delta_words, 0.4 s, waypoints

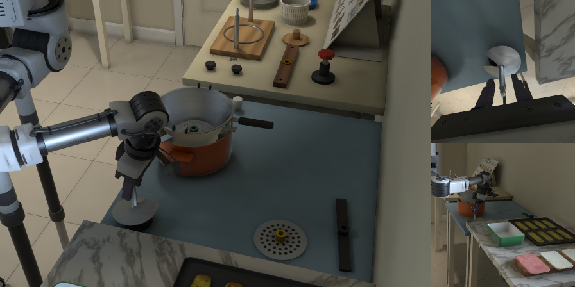R -184 800 852, -25 96 9, -34 0 -94, 36. Base. Camera 905, 0 62 78, 100 0 0

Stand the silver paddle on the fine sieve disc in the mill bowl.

R down 2 tipaway 0 close 36 B500500500
